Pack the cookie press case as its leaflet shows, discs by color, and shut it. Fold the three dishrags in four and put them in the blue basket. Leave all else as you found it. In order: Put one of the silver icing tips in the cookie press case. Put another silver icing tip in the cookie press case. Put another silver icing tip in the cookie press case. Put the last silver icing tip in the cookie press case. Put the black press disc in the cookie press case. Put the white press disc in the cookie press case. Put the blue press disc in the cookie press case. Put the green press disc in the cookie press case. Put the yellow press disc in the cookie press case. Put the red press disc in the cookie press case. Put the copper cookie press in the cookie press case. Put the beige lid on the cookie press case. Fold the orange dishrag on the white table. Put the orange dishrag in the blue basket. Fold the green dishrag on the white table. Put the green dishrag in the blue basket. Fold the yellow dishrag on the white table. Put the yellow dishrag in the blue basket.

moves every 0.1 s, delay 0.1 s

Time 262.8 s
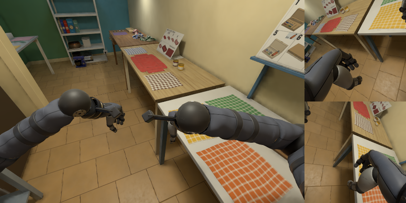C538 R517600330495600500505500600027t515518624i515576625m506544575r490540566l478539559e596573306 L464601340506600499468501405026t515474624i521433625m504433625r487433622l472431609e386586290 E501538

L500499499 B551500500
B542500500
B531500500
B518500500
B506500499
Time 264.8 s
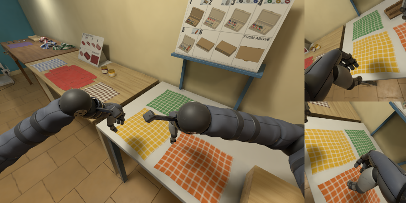C538 R517600330495600500505500600027t515518624i515576625m506544575r490540566l478539559e599573299 L464601340505600499468501405026t515474624i521433625m504433625r487433622l472431609e388586291 E501538

B500500424
B500500429
B500500434
B500500440
B500500446
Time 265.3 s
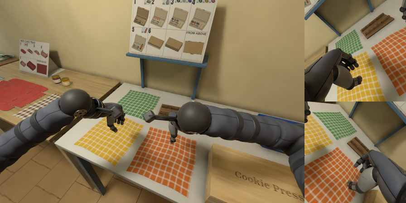C538 R517600330495600500505500600027t515518624i515576625m506544575r490540566l478539559e597573302 L464601340505600499468501405026t515474624i521433625m504433625r487433622l472431609e386586287 E501538

R499500500 B500500454
B500500463
B500500472
B500500481
L498500499 B500500490
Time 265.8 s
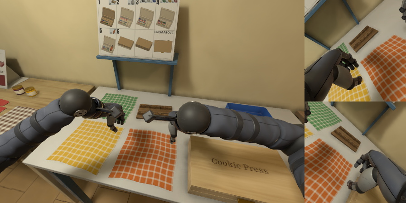C538 R517601330495600500505500600027t515518624i515576625m506544575r490540566l478539559e597573302 L464601340505600499468501405026t515474624i521433625m504433625r487433622l472431609e386586288 E501538

R499500500
hold
hold
hold
hold
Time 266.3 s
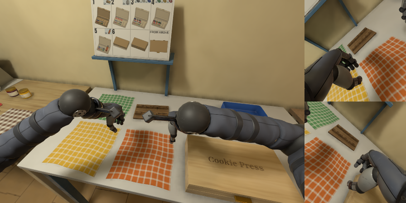C538 R517601330495600500505500600027t515518624i515576625m506544575r490540566l478539559e596573303 L464601340506600499468501405026t515474624i521433625m504433625r487433622l472431609e386586287 E501538

Rt500499501i500501501
Rt500492502i501510502m500501513r500500504l501499502
Rt500481501i502516501m499511533r499503528l502497516
Rt500475498i502524498m498541546r497530552l499512540
Rt501478497i504517498m498555535r497558549l493545546
Ri504513497m500547516r499557526l492563526
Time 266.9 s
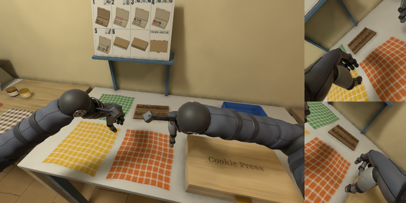C538 R517601330495600500505500600071t515497625i517598626m504568618r488554609l479541590e596573303 L464601340506600499468501405026t515474624i521433625m504433625r487433622l472431609e386586287 E501538

Ri503505499m500526502r500538504l494551502
Rt500499500m500511500r500517498l500522494
Rt500501500i501499500m500500499r500505499l500506497 Lt500502500i500498500m500498500r500498500l500498500
R500502500t500509502i500486502m500489500r500491499l500490504 L501502500t500510500i500490500m500490500r500489500l500490500
R500505500t500514501i500486501m500488500 L501505500t500514500i500486500m500486500r500485500l501488500
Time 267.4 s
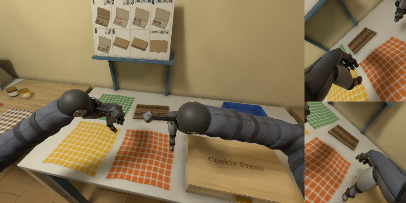C538 R517601330495600500505500600096t515488623i521604625m504603625r487605622l473600605e596573303 L464601340506600499468501405028t515475624i521432625m504432625r487432622l472429609e386586287 E501538

R501510499t500514501i500487500m500488500r500489500l500489503 L500510500
R501514499i500490500m500488500r500488500l500496500 L500514499l500494500
R500517500t499507499i500495500m500489500r500488500l500499499 L500517499500500501500
R499521500500499499500t499509500i500495500m500495500r500496500l499502499 L500520499
R500523500t500504500i500496500m500497500r500496500l499503498 L500523499500499501500
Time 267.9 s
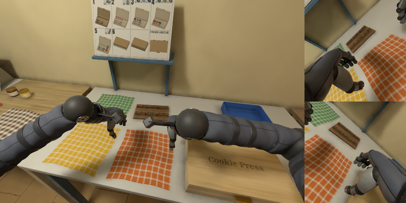C538 R517608330495600500505500600064t515506624i521585626m504583625r488585622l473583611e597578301 L464608340505600499468500405054t515488624i521419625m503419625r487418622l473416609e385589284 E501538

R500523499t500504500m500499500r500498500l499504498 L500523499
R500522499i500499500m500498500l499502498 L501523499
R500522500500500499500t500508500i500496500m500497500 L501523499501500501500
R500523500t500503500i500498500m500499500e501506497 L500523499
R500523499t500499500i500501500m500501500e502507496 L500522499
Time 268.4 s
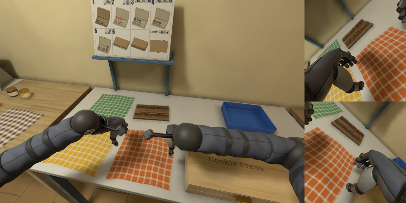C538 R517621330497600500504500600051t515514625i521580626m504580625r488583622l473584609e598583298 L464621340503600499468500405054t515488624i521419625m503419625r487418622l473416609e385594280 E501538

R501522500t500497500i500502500 L500522499
R500523500500499499500 L501523499500499501500
R500521499 L501521499
R500518499 L500518499
R500514500 L500514499
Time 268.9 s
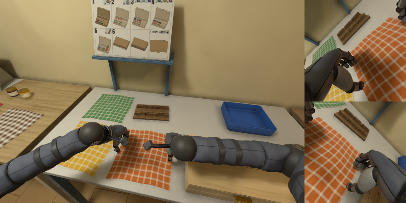C538 R517633330498600500503500600055t515512625i521582626m504582625r488583622l472584609e598589295 L464633339502600499469500405054t515488624i521419625m503419625r487418622l473416609e386598277 E501538

R500510500 L500510499500500501500
R500506499 L501505500
L500502500
hold
L500500500
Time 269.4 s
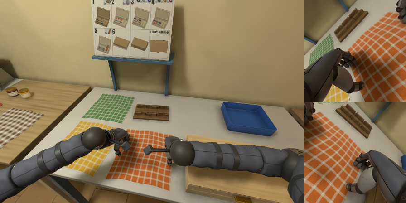C538 R517637330498600500503500600055t515512625i521582626m504582625r488583622l472584609e598590295 L464637339501600499469500405054t515488624i521419625m503419625r487418622l473416609e386599276 E501538

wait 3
L501499500
hold
hold
L500500500
R500502500 L500502500
R500505500 L500504500
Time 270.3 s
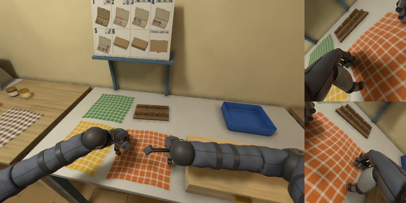C538 R517637330498600500503500600055t515512625i521582626m504582625r488583622l472584609e598590295 L464637339501600499469500405054t515488624i521419625m503419625r487418622l473416609e386600276 E501538

R500506500 L500503500
R500505500 L500502500
R500504500 L500502500
R500504499 L500503499
L500504500
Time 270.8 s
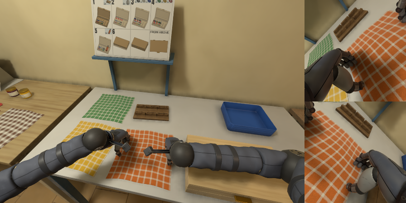C538 R517638330498600500503500600055t515512624i521582626m504581625r488583622l472584609e598591294 L464638339501600499469500405054t515488624i521419625m503419625r487418622l473416609e386600276 E501538

L500503501
L500503500
Lm501499501
hold
Rm500501501 Lm501499501
hold
R500503500 Lm500498501
Rt501499500 L500504500
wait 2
L501504500t501500501
hold
Lm500497501
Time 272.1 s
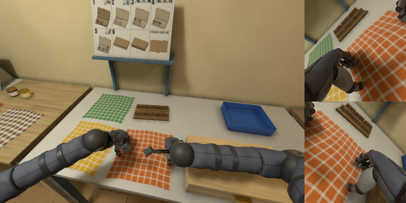C538 R517638330498600500503500600055t515512624i521582626m504582625r488583622l472584609e598591295 L465638340501600500469501405055t514488624i521419625m504419625r487418622l473416609e387600276 E501538

hold
Rt501500500i500499500m500500501r500499500l500498500 Li500501500m500499501r500501500
Rt500505500i500495500m500495500r500495500l500494500 L499505500t501496499i500505500m500504500r500505500l500505500
Lm500505500
R500504499t500505500i500495500m500495500r500495500l500494500 L500504500i500505500r500505500
Rt500505500i500495500m500495500r500495500l500494500 L500504500t500495500i500504500m500504500r500505500l500505500
Ri500495500m500495500r500495500l500494500 Li500504500m500504500r500505500
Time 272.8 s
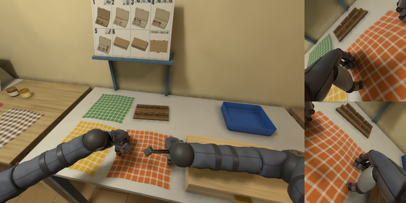C538 R517638330498600500503500600047t515515624i521576626m504577625r488577622l472577609e598591295 L465639340501600500469500405047t515485624i521424625m504423625r487423622l473421609e387600276 E501538

Rt500505500i500494500m500495500r500495500l500494500 Lt500496500i500504500m500504500r500505500l500505500
R500503501t500505500i500494500m500496500r500495500l500494500 Lt500496500i500504500m500504500r500505500l500505500
Rt500505500i500494500m500496501r500495500l500495500 Lt500495500i500504500m500504500r500505500l500505500
Rt500505500i500494500m500496501r500495500l500495500 L499505501i500504500r500505500l500505500
R501504500t500506500i500494500m500495500r500495500l501495500 Lt501495500i500504500m500504501r500505500l500505500
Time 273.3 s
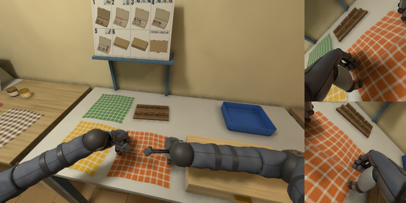C538 R517638330498600500503500600034t515519625i521568626m504570625r488569622l472568609e598591295 L465639339502600500469500405037t514481624i521430625m504428625r488432622l473429609e386600276 E501538

Rt500506500i500494500m500495500r500495500l501495500 L499504500t501495500i500504500m500504501r500505500l500505500
Rt500506500i500494500m500495500r500495500l500495500 Lt501495500i500504500r500505500l500505500
Rt500507500i500494500m500495500r500495500l500495500 Lt500495500i500504500m500505500r500505500l500505500
Rt500507500i500493500m500495500r500495500l500495500 Lt500495500i500504500m500505500r500505500l500505500
Rt500507499i500493499m500495500r500495500l500495500 L499505500t500495500i500505500r500505500l500505500
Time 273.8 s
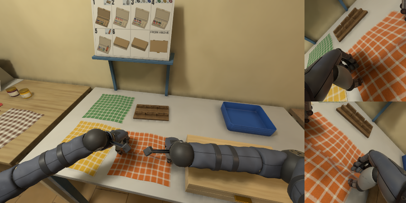C538 R517638330498600500503500600020t515526625i521559626m504562625r488561622l472560609e598591295 L465638340502600500469500405026t515476624i521435625m504434625r488439622l473437609e386600276 E501538

Rt500507499i500493499m500495500r500494500l500495500 Lt500495500i500505500m500504500r500505500l500505500
Rt500507500i500493499m500495500r500494500l500495500 Lt500496500i500504500m500504500r500506500l500505500
Rm500495500r500494500l500495500 Lt500495500i500505500m500504500r500506500l500505500
Rt501505500i500495499m500495500r500494500l500495500 Lt500495500i500505500m500504500r500506500l500505500
Rt501502500m500495500r500494500 L499505501t500495500i500505500m500504500r500506500l500505500
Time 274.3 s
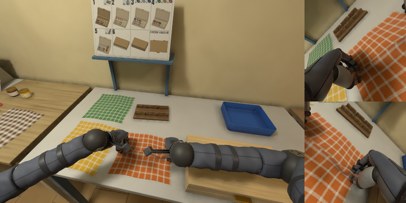C538 R517638330497600500503500600006t514532625i521551626m504555626r488552622l472552609e598591295 L465638339502600500469500405014t515470624i521442625m504441625r487448622l473445609e386600276 E501538

Rm500494500 Lt501494500i500506500m500504500l500506500
R501505500t500503499m500494499 Lt501493500i500506500m500504500
Rt501511497i499496498m500498498 Lt501498499i500507499m500505500
Rt502522493i499491496m500496497 Li500502499m500505500
Rt503531488i498486494m500493496 L499505500t500498499m500506499
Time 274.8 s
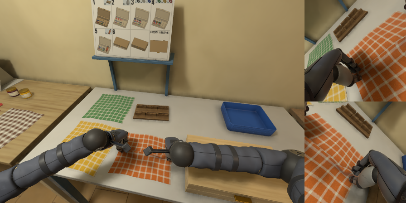C538 R517638330498600500503500600003t515532625i521549625m504551625r488547622l472549609e598591295 L465638340502600500469501405008t515469625i522448626m504445626r487453622l473451609e387600276 E501538

Rt504532487i498484493 Lm500506499
Rm501492496 Lm500505500
R501504500m502491496 Lt500496500i499501500m500501500
Rt504531487 Lt501484496i499507498m500503498
Rt504531486 L498504500t502474491i499513495m500506496
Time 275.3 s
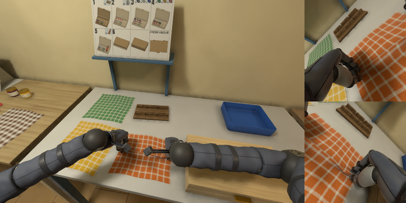C538 R517638330498600500503500600000t514536625i522548625m504552626r488547622l472549609e598591295 L465638340502600500469500405006t515469625i521447626m504450626r487453622l473452609e387600276 E501538

Ri497484492 Lt503469487i499517493m500508496
Li498515493
hold
Lt504472488i501516493m502507496
R501504500 L499505501
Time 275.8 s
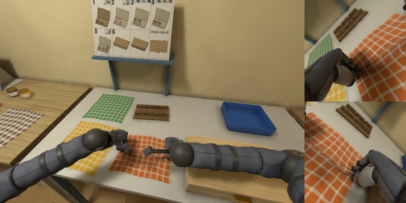C538 R517638330498600500503500600000t514537624i523548625m505552626r488547622l472549609e598591295 L465638339502600500469500405000t517463624i523450625m503453624r487453622l473452609e386600276 E501538

Lm501506497
hold
L499504500
R502504500 L500504501
L500504501
hold
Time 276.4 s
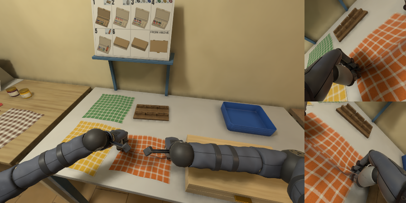C538 R517638330498600500503500600000t514537624i523548625m505552626r488547622l472549609e598591295 L465638340502600500469500405000t517462624i523449626m504453624r487453622l473452609e387600276 E501538

hold
R501501500 L499500500
R501497500 L499496500
R501491500 L500491501
R501485500 L500485501i496518492
R500481500 L499480500
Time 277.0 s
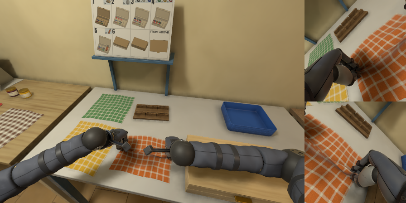C538 R517635330498600500503500600000t514538624i523548625m505551626r488547622l472549609e598590295 L465635339502600499469500405000t517462624i523449626m504453624r487453622l473452609e386599277 E501538

R499478500 L499478499
R500477500 L500477500t502473488
R500477501e499487507 L500477501
R501477503 L501477503
R501477505 L501478505
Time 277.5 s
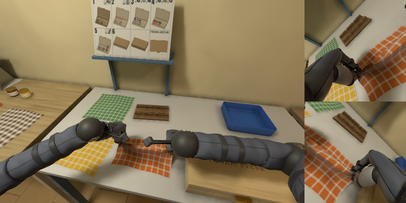C538 R517623330498600500503500600000t514538624i523548625m505551626r488547622l472549609e598584298 L464623339502600499469500405000t517462624i523449626m504453624r487453622l473452609e387595281 E501538

R501479507 L502479508
R501480510 L502480511
R502482514 L502481514
R503484516 L503483515
R504486517 L503486517
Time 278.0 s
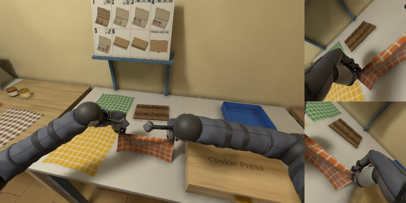C538 R518612336498600500503500600000t514538624i523548625m505551626r488547622l472549609e597578301 L466612345502600499469500405000t517462624i523449626m504453624r487453622l473452609e390591288 E501538

R504487519 L503488519
R503489520 L503489520
R503489520e500490503 L504489519
R503490517 L503491517
R503492514 L503492514
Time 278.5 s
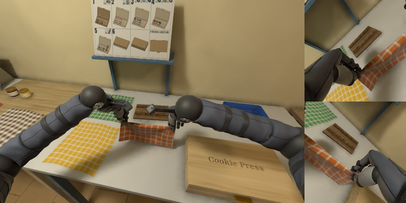C538 R520605346498600500503501600000t514538624i523548625m505551626r488547622l472549609e597574302 L467605356501600499469500405000t517462624i523449626m504453624r487453622l473452609e396588295 E501538

R502494510 L502494511
R501496507501500500500 L501496508
R501498504 L500498504
hold
hold
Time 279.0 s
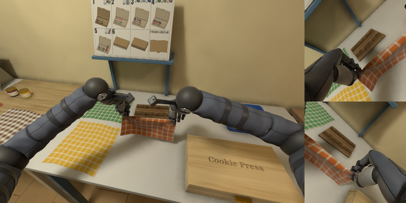C538 R521603351498600500503500600000t514538624i523548625m505551626r488547622l472549609e597573302 L468603360501600499469500405000t517462624i523449626m504453624r487453622l473452609e398587297 E501538

hold
hold
hold
hold
hold
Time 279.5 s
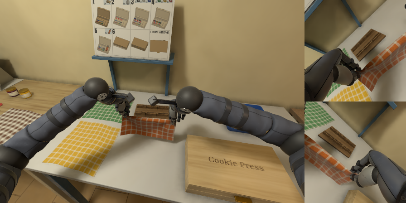C538 R521603351498600500503500600000t514538624i523548625m505551626r488547622l472549609e597573302 L468603360501600499469500405000t517462624i523449626m504453624r487453622l473452609e398587297 E501538

hold
hold
hold
hold
hold
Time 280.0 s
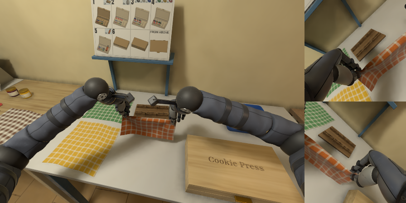C538 R521603351498600500503500600000t514538624i523548625m505551626r488547622l472549609e597573302 L468603360501600499469500405000t517462624i523449626m504453624r487453622l473452609e398587297 E501538

hold
hold
hold
hold
hold
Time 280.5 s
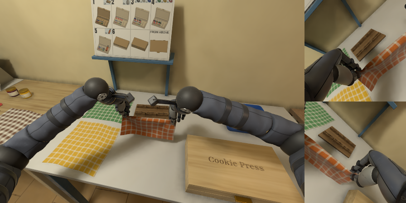C538 R521603351498600500503500600000t514538624i523548625m505551626r488547622l472549609e597573302 L468603360501600499469500405000t517462624i523449626m504453624r487453622l473452609e398587297 E501538

hold
hold
hold
R500502499502500499500 L500502498503500499500
R499505497505500499500 L500505497506500499500
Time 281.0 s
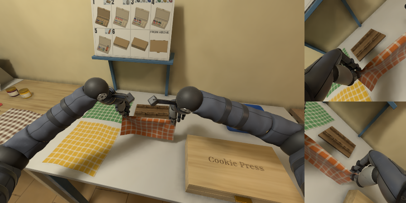C538 R521603351498600502503498600000t514538624i523548625m505551626r488547622l472549609e597573302 L468603360502600501469502405000t517462624i523449626m504453624r487453622l473452609e397588296 E501538

R499509494508500499500 L499509495508500499500
R499512492511500498500 L499511492510500498500e486508483
R498514490513500497500 L498514489512500498500
R498515487513500497500 L497515487514500497500
R497514485511500498500 L497515485511500498500
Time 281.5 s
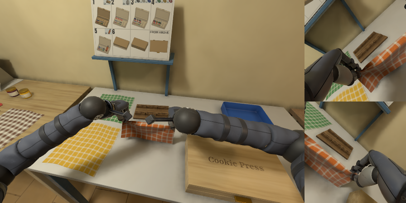C538 R520610347502597522503478597000t514538624i523548625m505551626r488547622l472549609e598578300 L467610356505597522470522407000t517462624i523449626m504452625r487453622l473452609e390594286 E501538

R497513484508500499500 L498514484508500499500
R498512484506500499500 L498513484506500499500
R498512483505500499500e498508498 L497512483505500499500m500507496
R497512483505500499500e497508499 L497511483505500499500
R496512483505500499500e496511498 L497512483505500499500
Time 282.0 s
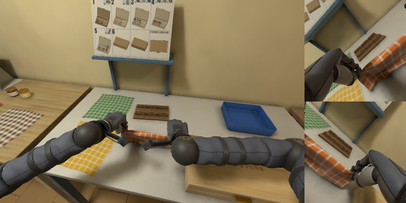C538 R519616339504594533502467594000t514538624i523548625m505551626r488547622l472549609e598583298 L466616348507594533470533410000t517461624i523449626m503453624r487453622l473452609e385597276 E501538

R497512484503500499500e495511497 L497512484504500499500t502473488
R497513484502500500500e496509498 L497512485m502506498
R497513485e496510498 L498513485501500500500
R498513485501500499500e495511497 L498513485501500500500
R498512485501500499500e495511497 L497513485501500500500m501507496
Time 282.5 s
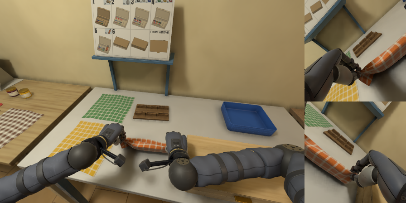C538 R517623330505592538502461592000t514538624i523548625m505551626r488547622l472549609e595590297 L465623339508592538471539413000t517461624i523448626m504454625r487453622l473452609e380600265 E501538

R497512485501500500500e495511497 L497513485501500500500t501472487
R497513485501500500500e495511497 L497513485501500500500
R498513485e495510496 L498513485
R498514485e495510496 L498513485
R497513486 L497513486i495519492
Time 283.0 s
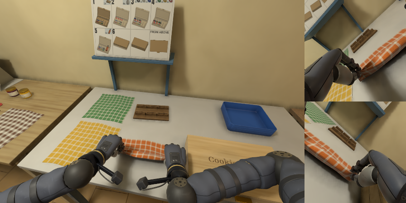C538 R516631321505592540502460592000t514538624i523548625m505551626r488547622l472549609e592596295 L463630331508592539471540413000t518461624i524448626m506453625r487453622l473452609e378601257 E501538

R498512488 L497512487
R498510490 L498510489
R499507492 L499507492
R499505494 L500505495
L500503497
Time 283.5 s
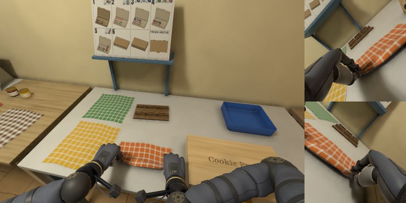C538 R515635316505592540502460592000t514538624i523548625m505551626r488547622l472549609e590600293 L462635326508592539471540413000t518462624i524449626m506454625r487453622l473452609e376601252 E501538

R500501499
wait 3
R500500499t505528488i496484493 L499500500t501472487i495518492l500499500
R500499498t503516494i498496498m499501499r499509501l498508502 L499500498t499484493i496508497m498498499r499491501l498493501
R499499497t502491500i499517502m499514500r499521502l497521503 L500499497t498508500i498488501m498480502r499480502l497480502
R499498497t501473500i500533501m499533500r500534500l499531501 L499499497t497525500i499476500m499464502r498468500l500468500
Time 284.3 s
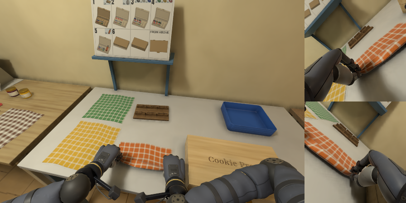C538 R515635315505592540502460592000t513539624i522550626m505553626r487552623l471554610e590601293 L462635325508592539471540413000t518461624i522447627m505452625r487448622l472447610e376601252 E501538

R499498496t502467501i499532499m500528500r500527499l502525499 L499498497t498530501i499474499m499469501r500476499
R499497496499500500500t500478500m500519499r501515498l502514498 L500497496499500500500t499521500i499478498m499482498r502488498
R500496495497500501500m500506499r501506499l502508498 L500496495497500500500t500508500i500490499m499495499r502494499l501494499
R500494495495500501500t500499500 L499494494495500501500t500501500
R499493494494500501500 L499492494494500501500
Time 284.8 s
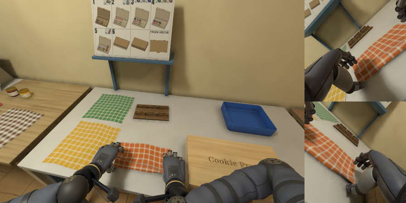C538 R514634313504593537502463593060t515509624i521584625m504585625r488583622l472585610e590601293 L462634322508593536471537412056t515489624i521418625m504418626r488420622l472417610e375599252 E501538

R498490495493500501500r500501500e498496504 L499490495494500501500m500501500
R498482499489500502500e498492506 L499488497492500502500
R498476502486500502500e499490508 L500486499491501502500
R499483502491500501500 L501490500494501501500
R499494501497500501500
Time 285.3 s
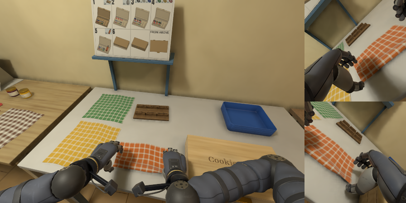C538 R513625311502598519503481598060t515509624i521585625m504585625r488585622l472586609e589597296 L461628320506597524469524408055t515488624i521418625m504418626r488418622l472416610e375596258 E501538

hold
hold
R499499501500498500500 L497497502499499500500
R498498503499495499500 L495493505497499500500
R496497504498492499500 L492489507495499501500
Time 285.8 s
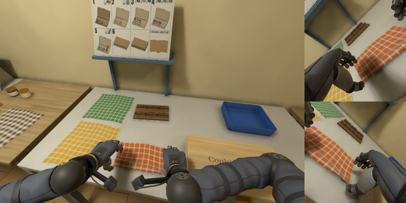C538 R513625312501598517501483598060t515509624i521585625m504585625r488585622l472586609e590597296 L460627321505598521470522407055t515488624i521418625m504418626r488418622l472416610e375595259 E501538

R494496506497490500500 L489486508493498502500
R492495507496487499500 L486482510491498502500
R491494508496485499500 L483479510490498502500
R491494509496484499500 L481477509492498502500
R491495509496484499500e509484503 L479477507495498501500
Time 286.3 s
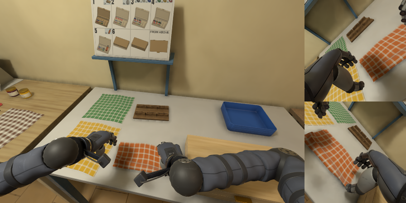C538 R508622315500599511477489597060t515509624i521585625m504585625r488585622l472586609e594591297 L453617325502600507473507404055t515488624i521418625m504418626r488418622l472416610e372587265 E501538

R491495508496485499500e508484504 L478478505497498501500
R490495508496485500500 L477479503
R490496508496484500500 L477480502499499500500
R491497508496484499500 L478480502498499500500
R491499508497485499500 L480482503499499500500
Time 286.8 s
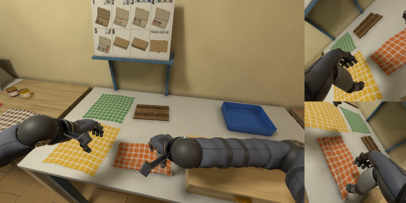C538 R504620319500600504452497587060t515509624i521585625m504585625r488585622l472586609e596585299 L441607327501600502475502403055t515488624i521418625m504418626r488418622l472416610e367577261 E501538

R490499508498485500500 L483485502499499500500
R490500507499484501500 L487489501
R490501507500484501500 L491492501
R490503507500484500500 L496495500
R490504506500484500500
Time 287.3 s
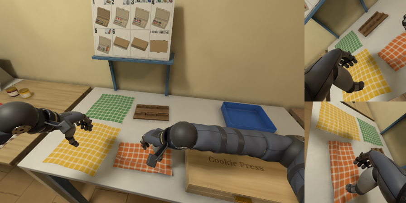C538 R497620323500600500426500567060t515509624i521585625m504585625r488585622l472586609e596581301 L433599328501600501476501403055t515488624i521418625m504418626r488418622l472416610e364569256 E501538

R490505506500484500500 L500500500
R491505506500484501500e496495504
R491506505500484501500e496495504
R492507505500484500500
R492509505500484500500
